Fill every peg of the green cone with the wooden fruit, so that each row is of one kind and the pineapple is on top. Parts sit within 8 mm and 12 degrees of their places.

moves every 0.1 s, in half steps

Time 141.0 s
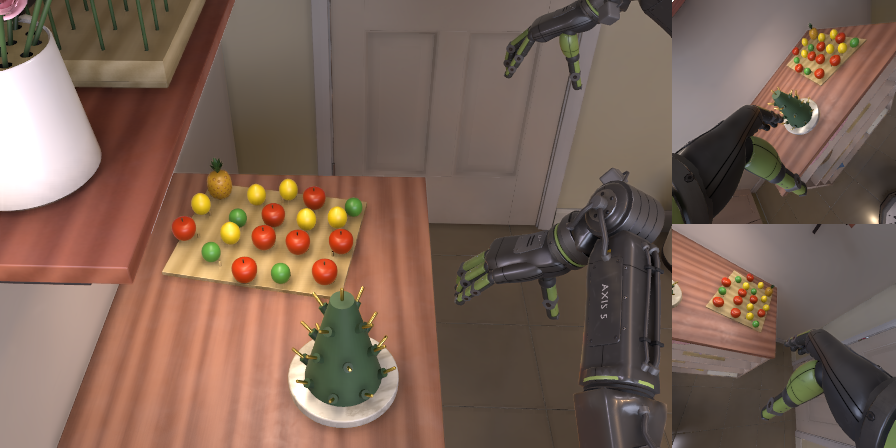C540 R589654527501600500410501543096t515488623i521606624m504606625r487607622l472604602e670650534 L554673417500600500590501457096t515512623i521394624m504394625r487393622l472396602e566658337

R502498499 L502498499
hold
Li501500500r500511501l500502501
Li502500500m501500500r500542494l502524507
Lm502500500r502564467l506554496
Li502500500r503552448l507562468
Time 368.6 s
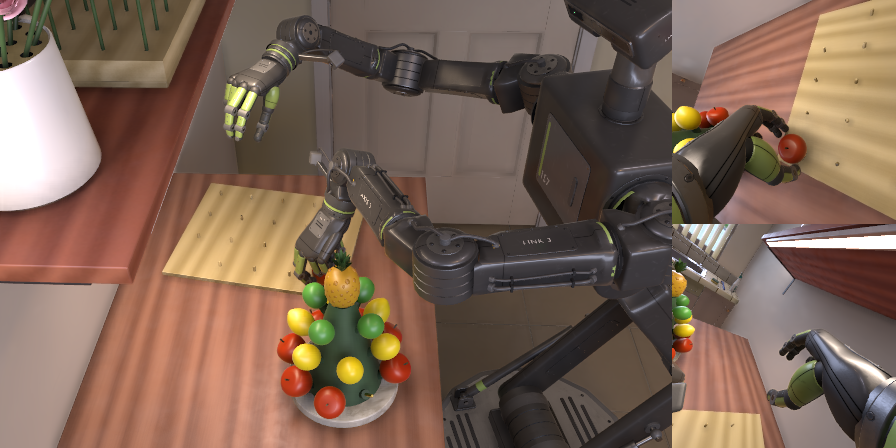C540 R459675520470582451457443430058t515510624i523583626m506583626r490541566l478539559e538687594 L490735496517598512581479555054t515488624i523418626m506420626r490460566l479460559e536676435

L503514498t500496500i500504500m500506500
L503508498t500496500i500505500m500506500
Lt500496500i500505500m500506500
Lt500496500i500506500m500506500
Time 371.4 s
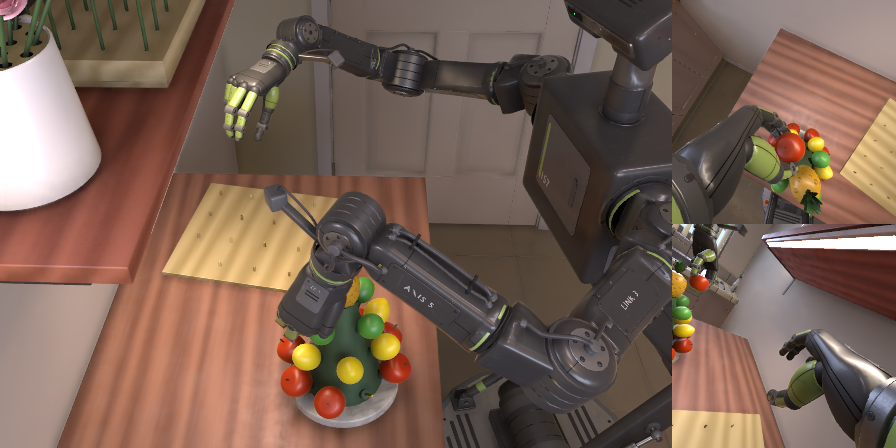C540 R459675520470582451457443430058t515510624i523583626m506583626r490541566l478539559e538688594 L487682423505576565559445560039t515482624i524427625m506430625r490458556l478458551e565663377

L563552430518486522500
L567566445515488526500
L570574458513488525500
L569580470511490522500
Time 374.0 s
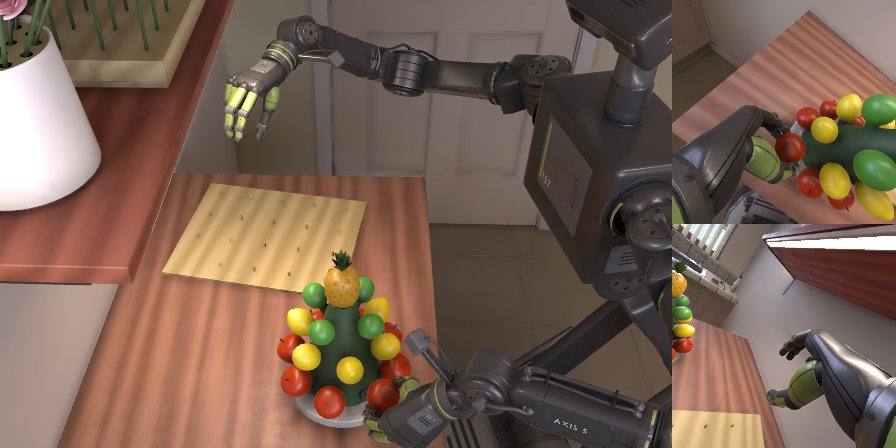C540 R459675520470582452457443430058t515510624i523583626m506583626r490541566l478539559e538688593 L513724412477562575565452559039t515482624i524427625m506430625r490458556l478458551e611677359

L499516505501500502500
L496518509t502480496m500509498r500499500
L496514512
L496512512
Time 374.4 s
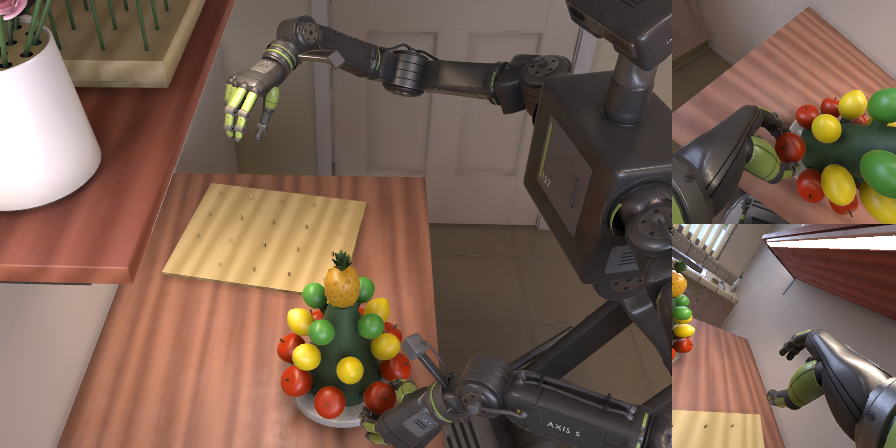C540 R459675520470582452457443430058t515510624i523583626m506583626r490541566l478539559e538688593 L512728414477562575566453559039t515482624i524427625m506430626r490457556l478458551e609679359

L496510512
L496510512
L496512512
L496512512
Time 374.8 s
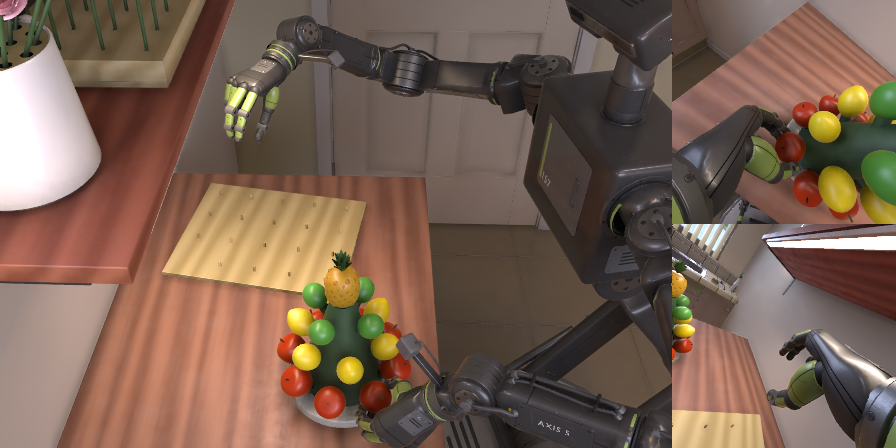C540 R459675520470582452457443430058t515510624i523583626m506583626r490541566l478539559e538688593 L510731417477562575566453559039t516482624i524427625m506430626r490457556l478458551e606681360

L496510512
L498506508
hold
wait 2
Lt501490499i499505499m500504499
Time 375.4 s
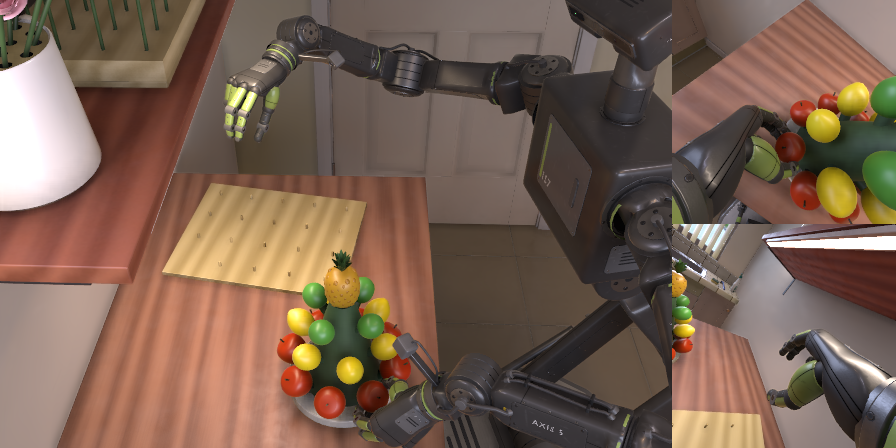C540 R459675520470582452457443430058t515510624i523583626m506583626r490541566l478539559e538688593 L510732418477562575565453559039t516482624i524427625m506430626r490457556l478458551e605682360

L503496498t500501500i500501500m500501500
Lt500502500i500498500m500498500
L503494498t499504500i500496500m500496500
L503494498t499509500i500489500m500485500r500501502l500501501
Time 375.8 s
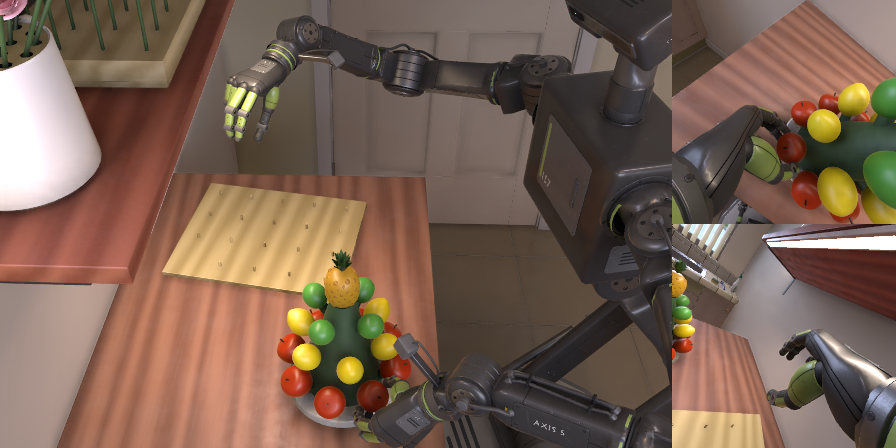C540 R459675520470582452457443430058t515510624i523583626m506583626r490541566l478539559e538688593 L510732418477562575565453559046t516486624i524424626m506427626r490457556l478458551e605682360

L505492497t499515500i500483500m500479499r500500504l501503503
L510482489t500511500i500487500m500484499r500501504l501502505
L514472477l500501503
L526466466499504503500t500501500m500499500r500503504l500500502
